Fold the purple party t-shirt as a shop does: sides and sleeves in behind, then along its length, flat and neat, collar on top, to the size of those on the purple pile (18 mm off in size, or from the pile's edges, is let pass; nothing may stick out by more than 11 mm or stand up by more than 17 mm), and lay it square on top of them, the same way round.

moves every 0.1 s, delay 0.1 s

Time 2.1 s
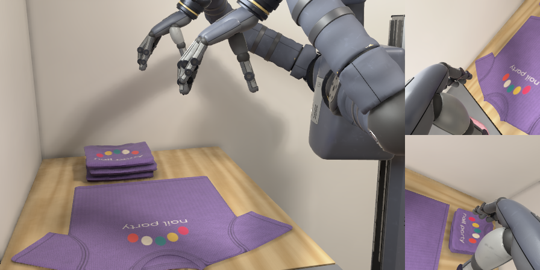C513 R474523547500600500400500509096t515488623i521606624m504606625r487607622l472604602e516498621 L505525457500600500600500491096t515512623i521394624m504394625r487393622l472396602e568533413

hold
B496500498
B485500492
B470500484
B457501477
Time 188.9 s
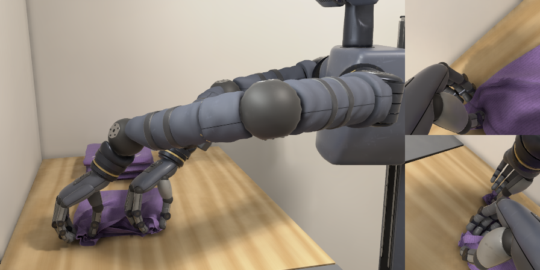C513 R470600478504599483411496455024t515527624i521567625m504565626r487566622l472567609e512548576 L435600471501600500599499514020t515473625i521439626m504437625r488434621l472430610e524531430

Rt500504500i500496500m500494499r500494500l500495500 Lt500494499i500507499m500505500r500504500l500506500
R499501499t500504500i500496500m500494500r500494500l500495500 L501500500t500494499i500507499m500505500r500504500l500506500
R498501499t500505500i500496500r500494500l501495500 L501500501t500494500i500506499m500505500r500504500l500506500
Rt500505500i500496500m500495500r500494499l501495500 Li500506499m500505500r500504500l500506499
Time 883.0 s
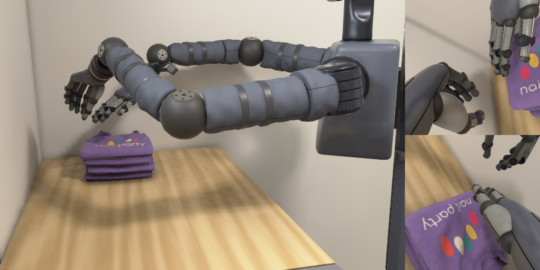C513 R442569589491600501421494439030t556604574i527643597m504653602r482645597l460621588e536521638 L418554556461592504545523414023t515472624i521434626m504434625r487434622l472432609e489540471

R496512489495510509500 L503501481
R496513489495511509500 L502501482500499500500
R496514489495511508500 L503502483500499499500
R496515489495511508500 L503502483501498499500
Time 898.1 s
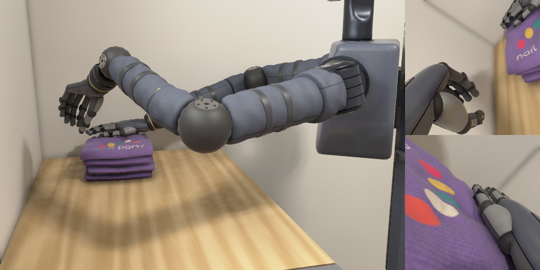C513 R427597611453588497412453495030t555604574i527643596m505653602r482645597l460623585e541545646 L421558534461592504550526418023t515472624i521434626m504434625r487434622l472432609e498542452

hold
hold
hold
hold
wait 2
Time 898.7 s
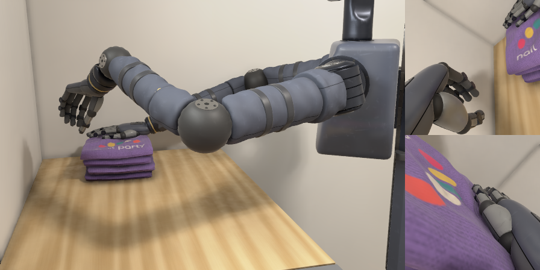C513 R427599612453588497412453495030t555604574i527643596m505653602r482645597l460623585e542547646 L421558534461592504550526418023t515472624i521434626m504434625r487434622l472432609e498542452

R500502500
R500504500
R500506500
R500505500
R500505500
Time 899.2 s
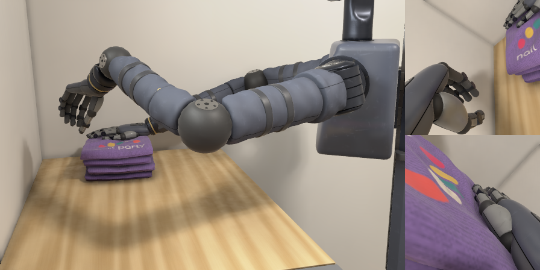C513 R427600612453588497412453495030t555604574i527643596m505653602r482645597l460623585e542548646 L421558534461592504550526418023t515472624i521434626m504434625r487434622l472432609e498542452

R500505500
Rt499500500
R500505500t498501501
Rt497501501
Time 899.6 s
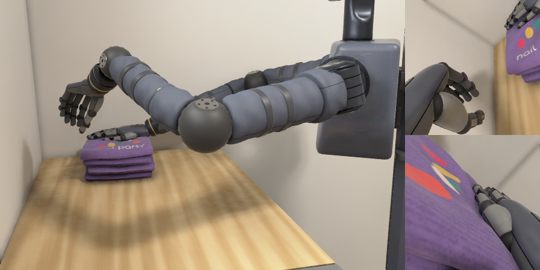C513 R427601612453588497412453495029t555604574i527643596m505653602r482645597l460623585e542549646 L421557534460592504550526418023t515472624i521434626m504434625r487434622l472432609e498542452

R500506501t496501501
hold
R500506501t499500500
R499507501
hold
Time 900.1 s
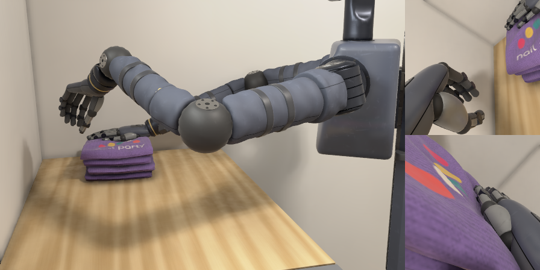C513 R427601611453588497412453495028t552605574i527643596m505653602r482645597l460623585e542549646 L421557534460592504550526418023t515472624i521434626m504434625r487434622l472432609e498542451

hold
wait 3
R500503501
R499499502501501501500
R499493502
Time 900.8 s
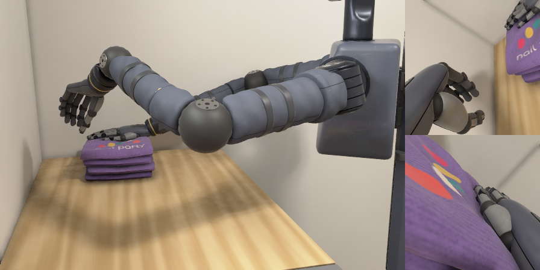C513 R427601611454588497412453495028t552605574i527643596m505653602r482645597l460623585e542549646 L421558534460592504550526418023t515472624i521434626m504434625r487434622l472432609e498542452

R499486501
R500479501
R501476501500500500500t501500500
R503476500500500498500t503499500
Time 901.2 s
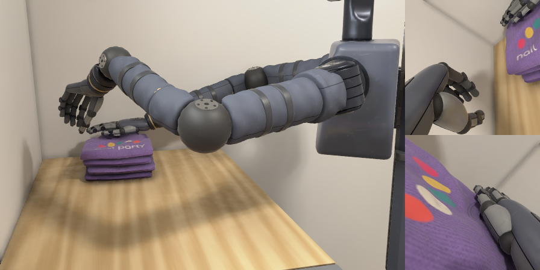C513 R427594612453588498412453495028t552605574i527643596m505653602r482645597l460623585e542546647 L421558534461592504550526418023t515472624i521434626m504434625r487434622l472432609e498542452

R505477498500500497500
R506479497500500496500e500475503
R507483498501500496500t501500500e501477503
R506487498e502485503
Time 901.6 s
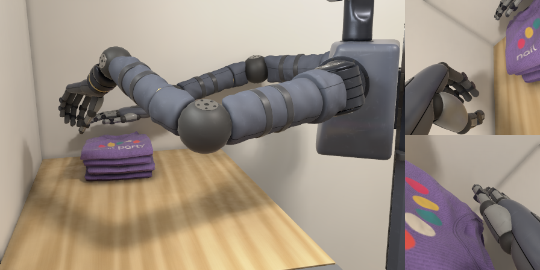C513 R429585611457590498410457495029t555604574i527643596m505653602r482645597l460623585e542536649 L421558534461592504550526418023t515472624i521434626m504434625r487434622l472432609e498542452

R505492499500500499500
hold
hold
Rt501500500
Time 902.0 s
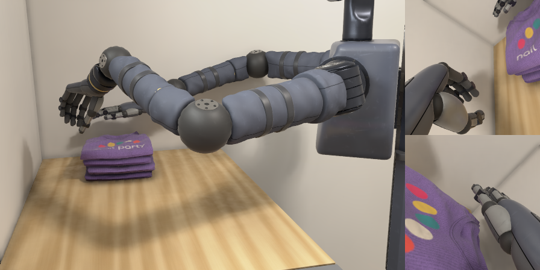C513 R431582611458591498409458495029t556604574i527643596m505653602r482645597l460623585e543532650 L421558534461592504550526418023t515472624i521434626m504434625r487434622l472432609e498542452

hold
R500499500t499500500
Rt497501500 Lt515494500i501487501m500495502r500499500
Lt539477492i503463498m500478506r499488502l499495500
Rt499500500 Lt548458477i505438483m500449500r497458499l495481498
Rt501500500 Lt533446462i505442473m500426478r497442490l491464491
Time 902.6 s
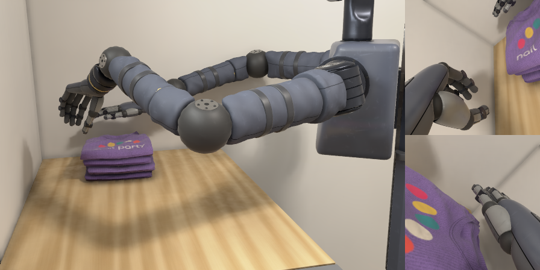C513 R431582611458591498409458495029t554604574i527643596m505653602r482645597l460623585e543532650 L421558534461592504550526418028t534465624i522417627m504426629r487430623l472431609e498542452

Lt501445457i502468480r497440474l490459482
Lt490466472i501488490m501473482l494470482
Lt489486489i501493493m501490491r499485486
Lt493496499m500494494r499496495l499492492
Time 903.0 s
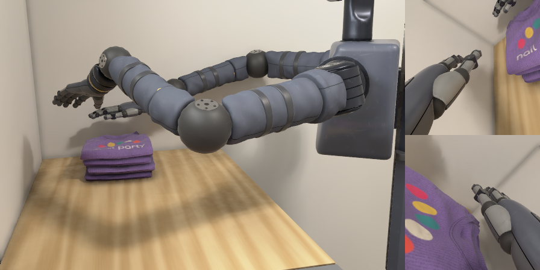C513 R431582611458591498409458495029t555604574i527643596m505653602r482645597l460623585e543532650 L421558534461592504550526418028t562400576i526361602m504353608r483359602l461386593e498542452

Li500497496
R500497498500499499500 L502501497499500498500m500498498
R500493495500499498500 L505502494499501496500l500499499
R500488491500498497500 L507503491498501493500t501500499
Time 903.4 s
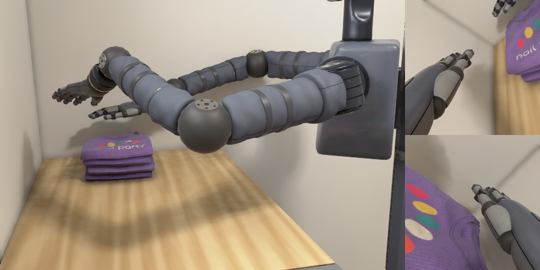C513 R431582611459591498409459494029t555604574i527643596m505653602r482645597l460623585e543532650 L421558534462592504551525417029t556396575i527357597m504347602r482356598l460378586e498542451

R500486489500497496500 L509505488498501490500
R500482488501496495500 L510506487497501488500t500500499
R501481487501495494500 L511507486496501487500t499500500
R501481488501495494500 L512507488496502487500
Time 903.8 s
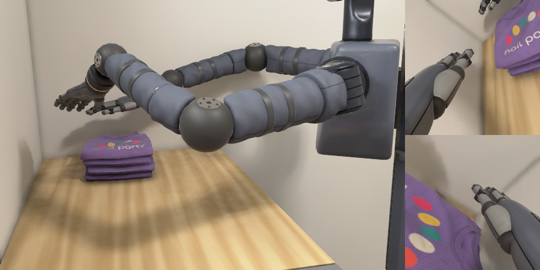C513 R431576606464593497407464490029t555604574i527643596m505653602r482645597l460623585e541525647 L425560529475597501552515416030t556396574i527356597m504347602r482356598l460377585e499541450

R501482490500495494500e497485491 L512507490496502486500
R502482492500495495500 L511507494496502486500
R503482495501495495500 L510508496497501487500
R503483497502493494500 L510508498500501492500
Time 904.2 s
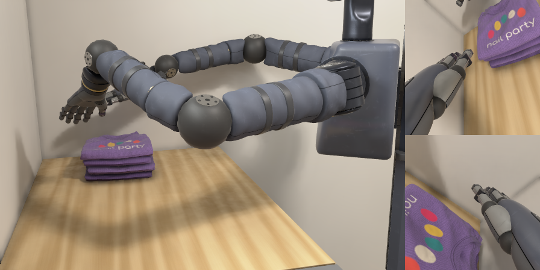C513 R432568602473596496405472483029t555604574i527643596m505653602r482645597l460623585e540519643 L431564524495600496551500414030t555396574i527356597m504347602r482356598l460377585e498540452

R504484499504490494500 L511508499503502498500
R505484500505488495500 L512508501504502501500
R506484501506488495500 L512508503505501502500
R507485501506488495500 L511507506506501503500
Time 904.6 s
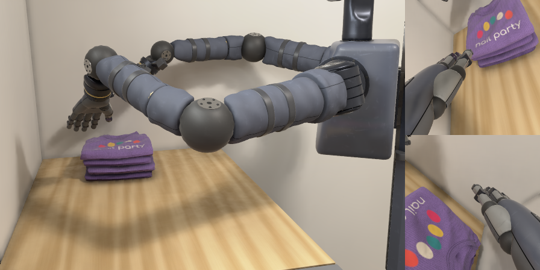C513 R434561601481598498407481469029t555604574i527643596m505653602r482645597l460623585e539518641 L436567524501600499549499413030t555396574i527356597m504347602r482356598l460377585e500541449

R507485501506488495500 L511507507506502503500
R507485502505488495500 L511508509505502503500
R508486502505488495500 L510508509505501503500
R508487502506488495500 L510508510506501503500
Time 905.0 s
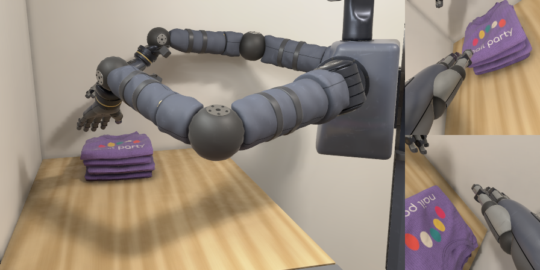C513 R437555602489599503413492451029t555604574i527643596m505653602r482645597l460623585e537517638 L441570527496600507547508412030t555396574i527356597m504347602r482356598l460377585e504544445

R507487503506488495500 L510508510506502503500
R507489502506488494500 L510508510506502502500
R507490502506488495500 L510507509505502502500
R507491502505488498500 L510507509505501502500
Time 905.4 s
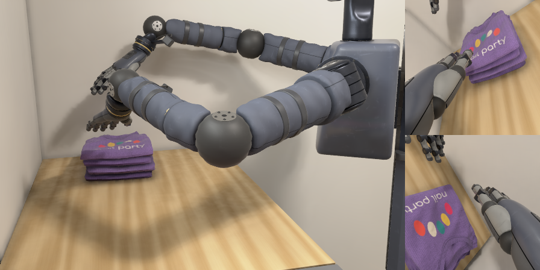C513 R440549603495599511423503436029t555604574i527643596m505653602r482645597l460623585e535514633 L445574532492598516544518412030t555396574i527356597m504347602r482356598l460377585e506546442

R507491503504487502500 L510507509505501502500
R508492504503487503500 L509507509505501502500
R508493504503487504500e505495510 L509507510504501502500
R507493504503487504500 L509508510504501502500
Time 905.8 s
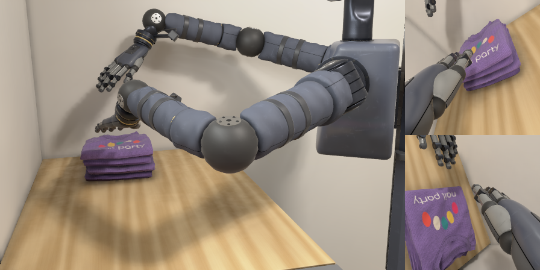C513 R443545604492598516437507423029t555604574i527643596m505653602r482645597l460623585e535513632 L449577536489597523542525413030t555396574i527356597m504347602r482356598l460377585e509547440

R507493504503487504500 L509507509504501502500
R507494504503487504500 L509507509504501502500e503500497
R507495505503487504500 L508507510505502502500
R507496505503487503500 L509507511505502502500
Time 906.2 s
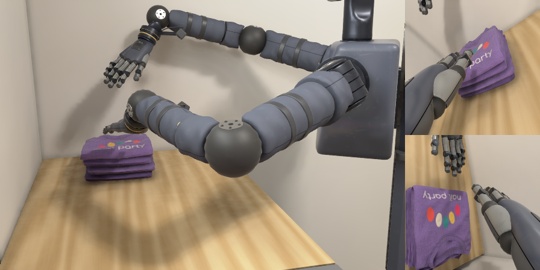C513 R446542606482597518453507412029t555604574i527643596m505653602r482645597l460623585e538512637 L452580540487595529540532414030t555396574i527356597m504347602r482356598l460377585e510548439

R507496505503487503500 L509508511504501502500
R506496504503488503500 L507507510504501502500
R506497504503490503500 L506505508503501501500
R504499503502493502500 L504504505502501501500
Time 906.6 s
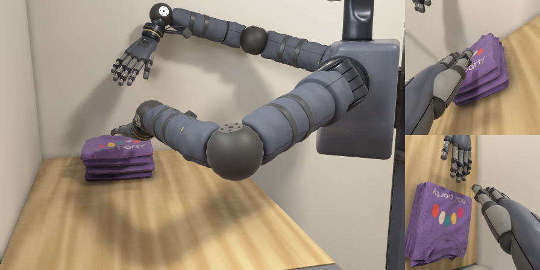C513 R448541608474595518470510405029t555604574i527643596m505653602r482645597l460623585e539512639 L456583545485592535537539415030t555396574i527356597m504347602r482356598l460377585e511550439

R502499502501496501500 L503502504
R501500501500498501500 L502501502501500500500
hold
L500500500
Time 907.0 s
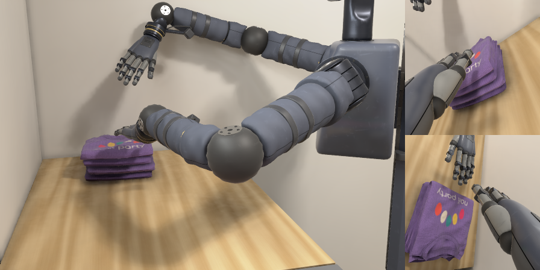C513 R449540609470594518477511403029t555604574i527643596m505653602r482645597l460623585e540513641 L457584547484591538536541416030t555396574i527356597m504347602r482356598l460377585e511551439

hold
hold
L500500504
L500500509
L499501515
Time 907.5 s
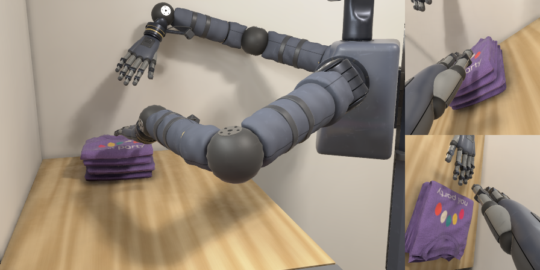C513 R449540609470594517477511403029t555604574i527643596m505653602r482645597l460623585e540513641 L457584548484591538536541416030t555396574i527356597m504347602r482356598l460377585e511552439

L499501520501500501500
L499502524502500501500
L499502527
L499502528501501501500
